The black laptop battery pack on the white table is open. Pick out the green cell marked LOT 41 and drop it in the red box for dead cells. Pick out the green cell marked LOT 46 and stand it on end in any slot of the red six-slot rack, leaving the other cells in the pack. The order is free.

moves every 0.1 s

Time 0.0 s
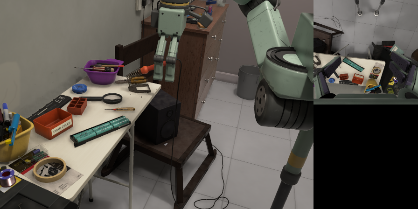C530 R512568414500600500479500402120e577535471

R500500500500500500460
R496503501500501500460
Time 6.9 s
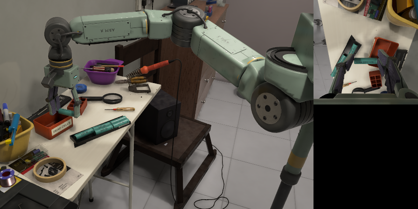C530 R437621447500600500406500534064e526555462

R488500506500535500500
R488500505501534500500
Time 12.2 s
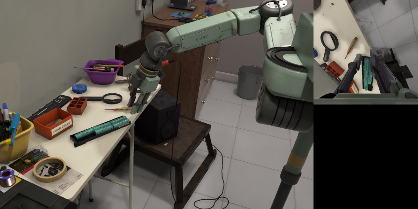C530 R490631474473595513563528427023e593547474

R497512502
R497510501
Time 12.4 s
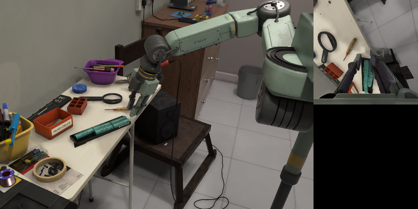C530 R489633474473595512563528427023e592548475

R495506498
R492502494
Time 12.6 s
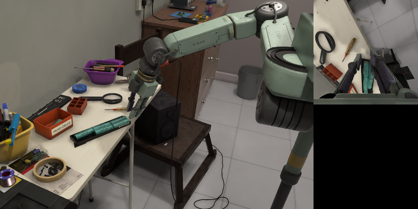C530 R488635474473595512563528427023e590549475

R491500492
R492500493
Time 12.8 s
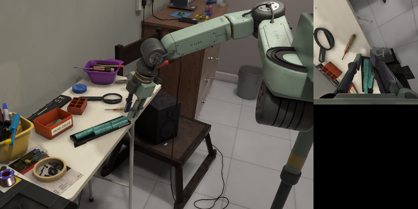C530 R486635472473595513563528427023e588549475

R494500494
R496501497
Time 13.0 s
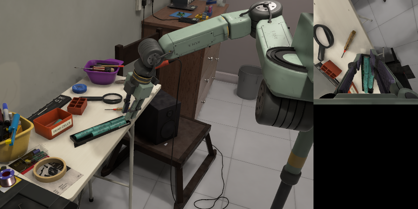C530 R485636471473595513563528427023e587549476

R498505498
R499509499
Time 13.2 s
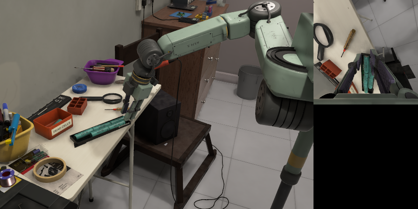C530 R484636471473595513563528427023e586550476

R500507500
R500503500
